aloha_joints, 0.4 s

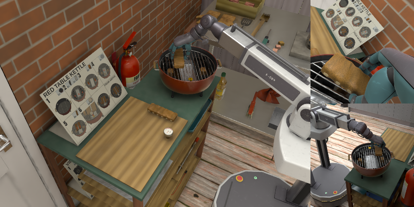R joints 24 100 114 33 -71 -51, 700 -166 1111, 10 4 -99, 90 42 11, 51, tips 15 14 122, 24 80 123, 7 79 123, -8 28 65, -17 31 57. Torso joints 697. Base. Camera 315 977 1981, 29 -64 -71, -91 -42 1
[0.412, 1.741, 0.114, 0.569, -1.239, -0.892, 0.55, 0.015, 0.014, 0.122, 0.024, 0.080, 0.123, 0.007, 0.079, 0.123, -0.008, 0.028, 0.065, -0.017, 0.031, 0.057, 0.697, 0.000, 0.000, 0.000]

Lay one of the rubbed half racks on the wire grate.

[0.471, 1.702, 0.127, 0.623, -1.282, -1.024, 0.39, 0.016, 0.026, 0.120, 0.023, 0.075, 0.123, 0.006, 0.073, 0.122, -0.008, 0.028, 0.063, -0.016, 0.031, 0.058, 0.698, 0.000, 0.000, 0.000]
